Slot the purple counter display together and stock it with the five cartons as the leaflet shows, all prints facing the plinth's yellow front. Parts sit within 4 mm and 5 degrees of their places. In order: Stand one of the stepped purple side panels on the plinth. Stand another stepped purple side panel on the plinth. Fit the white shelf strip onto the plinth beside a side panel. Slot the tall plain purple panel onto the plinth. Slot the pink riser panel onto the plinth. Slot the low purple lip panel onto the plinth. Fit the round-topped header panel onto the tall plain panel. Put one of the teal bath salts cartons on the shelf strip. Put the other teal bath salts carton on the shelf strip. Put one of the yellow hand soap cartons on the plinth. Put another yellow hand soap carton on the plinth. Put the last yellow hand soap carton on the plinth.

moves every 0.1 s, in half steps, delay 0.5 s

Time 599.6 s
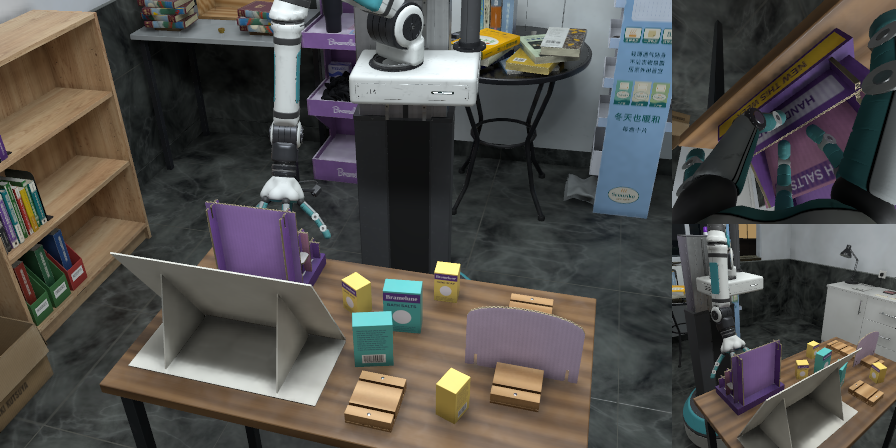C533 R449741614487588453468452418043t500490647i610464630m523531647r477532647l388464629e476587660

R585428443485500489500
R597440430485500486500
R599448426486500483500
R602454422487498482500
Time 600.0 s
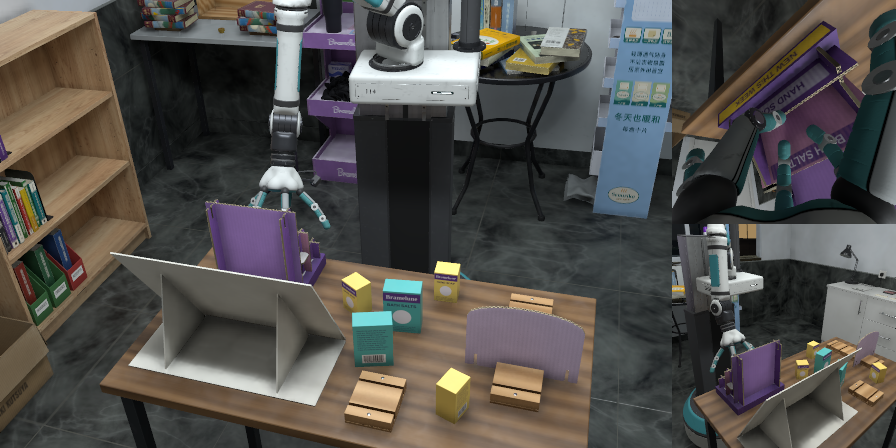C533 R451729613488587452468451419043t500490647i610464630m523531646r477532647l388464629e484576666

R599460419490498478500
R597464415491498477500
R598470413492496479500
R597474408494496477500
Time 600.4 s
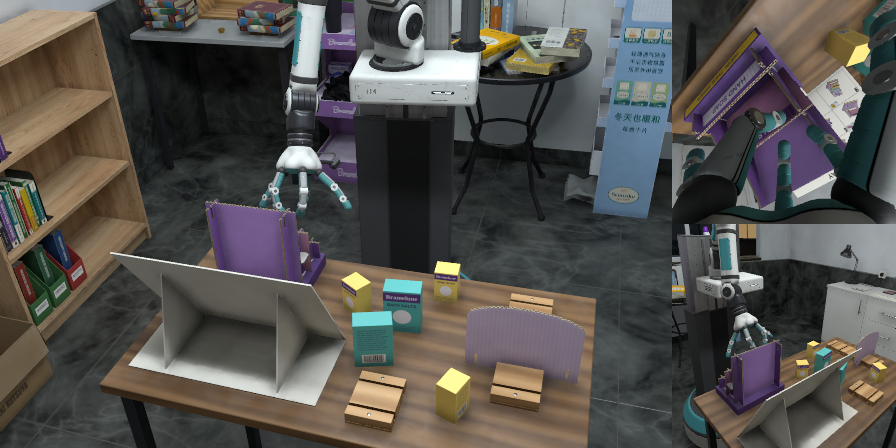C533 R466715602493583445464446424043t500490647i610464630m523531646r477532647l388464629e496569667

R594480408494498477500
R593484406497498478500
R591486403497498478500
R591490400497498478500
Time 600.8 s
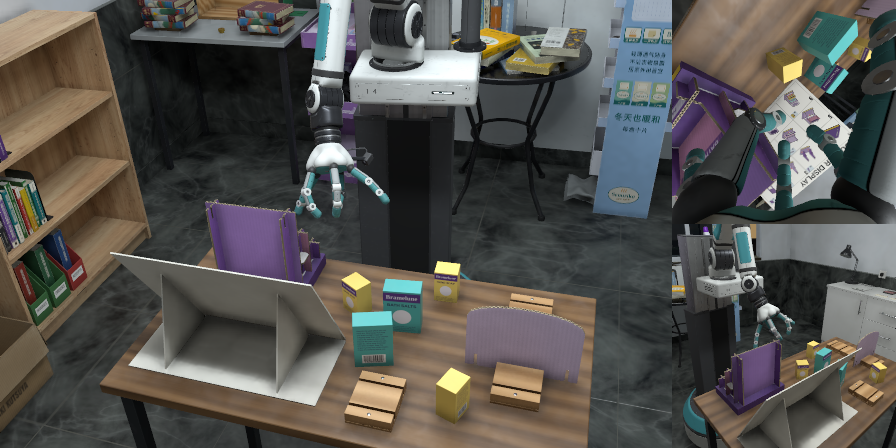C533 R491705582506579439456447428043t500490647i610464630m523531646r477532647l388464629e509566663

R591494400498498480500
R590498401499498481500
R588500399497496482500
R588506399497496482500
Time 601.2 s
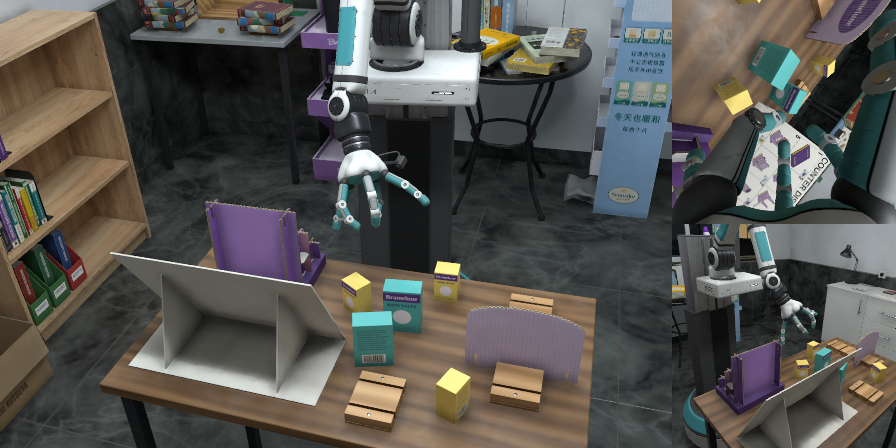C533 R509702565518575437450452428043t500490647i610464630m523531646r477532647l388464629e514569657

R590512401497496485500
R589524411496496488500
R585536426496496491500
R565542453
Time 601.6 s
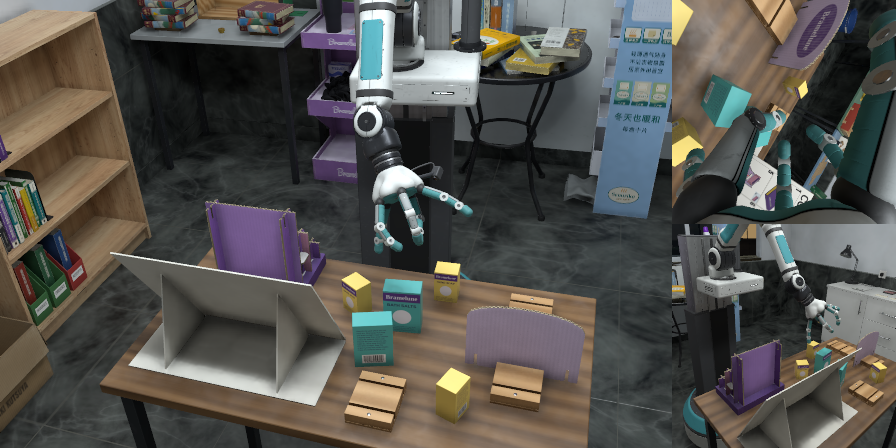C533 R531701540530571437444460428043t500490647i610464630m523531646r477532647l388464629e521579643

R542540476
R519522492
R504506499
hold
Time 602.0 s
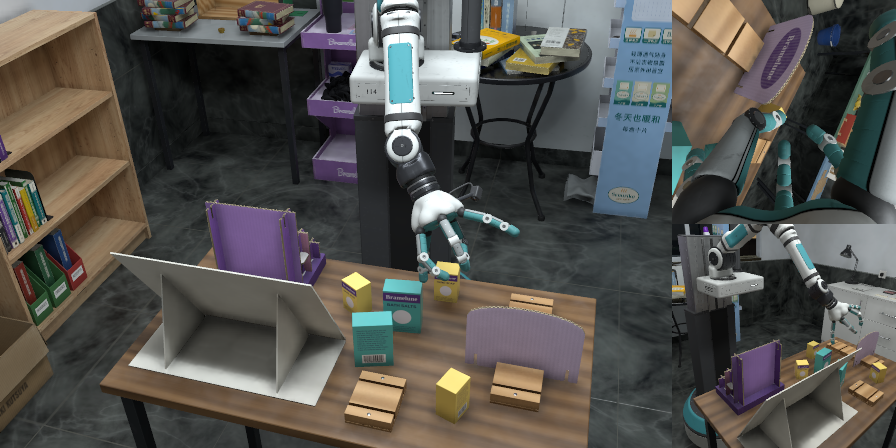C533 R551704520539567437442465426043t500490647i610464630m523531646r477532647l388464629e529593632

R497500502499500498500
hold
hold
hold
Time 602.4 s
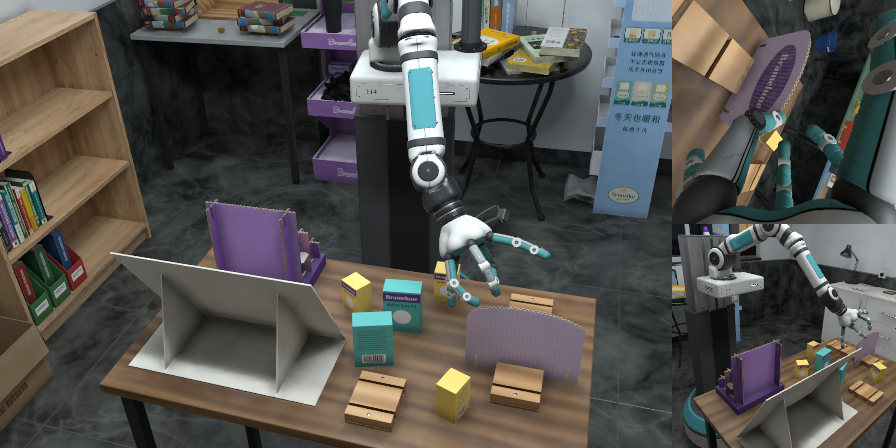C533 R560711515540566437442465426043t500490647i610464630m523531646r477532647l388464629e532599628

R500498503
R501500502
R504506502
R512516499
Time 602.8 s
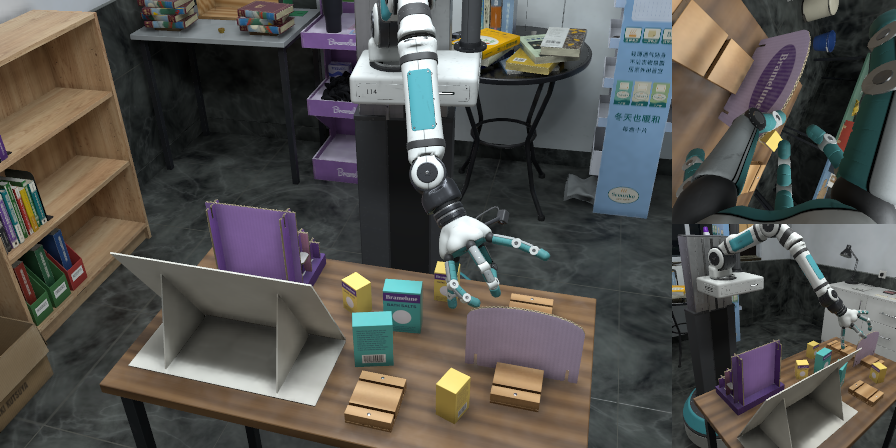C533 R560711515541566436442465427043t500490647i610464630m523531646r477532647l388464629e531599628

R521526495
R529532492
R531536493
R527530493
R518520495
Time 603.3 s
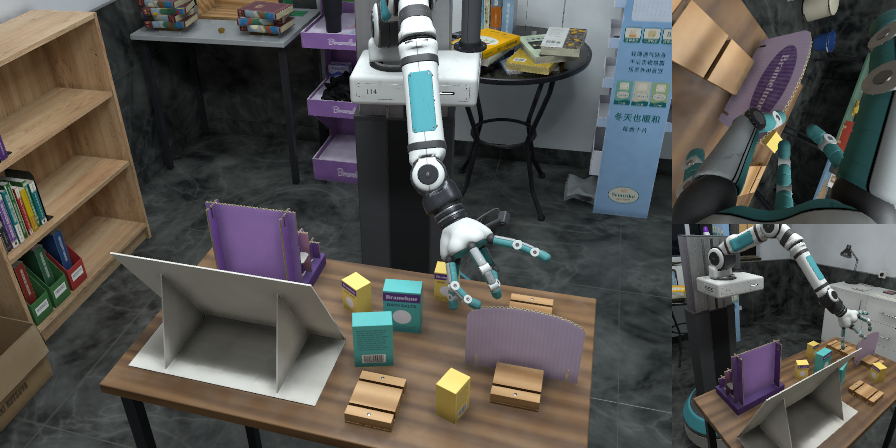C533 R560713515541565436442465427043t500490647i610464630m523531646r477532647l388464629e532600628

R509508499
R501502502
hold
hold
